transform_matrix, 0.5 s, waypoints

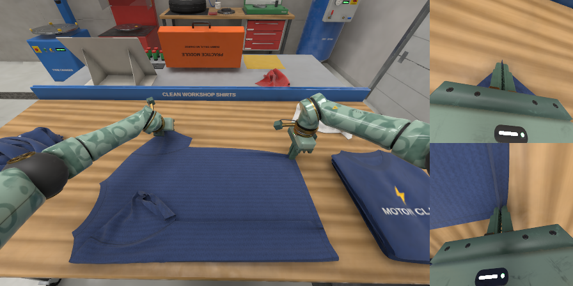R 583 -293 834, -1 0 -100, 100 -1 -1, 4. L 741 216 838, 68 -1 -74, 0 -100 0, 3. Base. Head 0 46. Camera 162 0 1333, 70 0 -72, 0 -100 0
right matrix: 0.005 1.000 -0.009 0.583 1.000 -0.005 0.002 -0.293 0.002 -0.009 -1.000 0.834; gripper: 0.004
left matrix: 0.737 -0.003 0.676 0.741 0.001 -1.000 -0.005 0.216 0.676 0.005 -0.737 0.838; gripper: 0.003
base: 0.000 0.000 0.000
head: 0.000 0.799

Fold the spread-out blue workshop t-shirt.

right matrix: 0.005 1.000 -0.018 0.580 1.000 -0.005 0.002 -0.293 0.002 -0.018 -1.000 0.837; gripper: 0.002
left matrix: 0.742 -0.002 0.671 0.732 0.000 -1.000 -0.003 0.217 0.671 0.003 -0.741 0.855; gripper: 0.000
